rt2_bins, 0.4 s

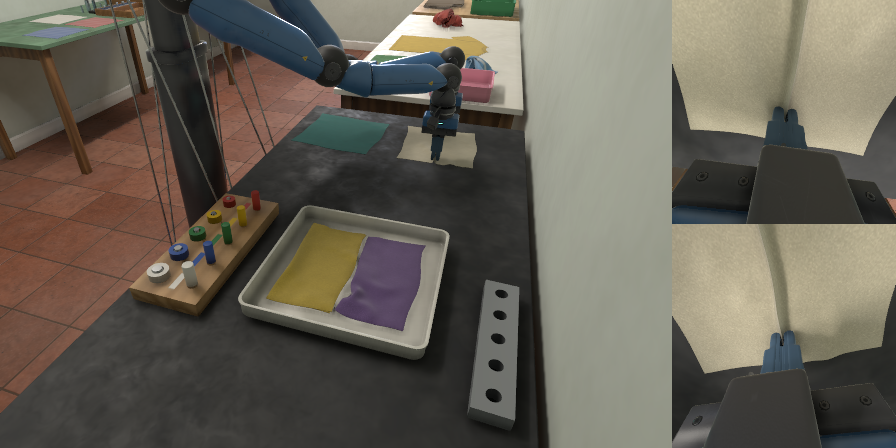R 626 98 14, 0 0 -100, 100 3 0, 2. L 622 281 13, 0 0 -100, -100 -3 0, 3. Base. Camera 703 -1109 594, -25 78 -58, 95 30 0

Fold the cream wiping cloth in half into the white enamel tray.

0 128 129 145 128 128 128 255 128 128 145 128 128 128 241 128 128 128
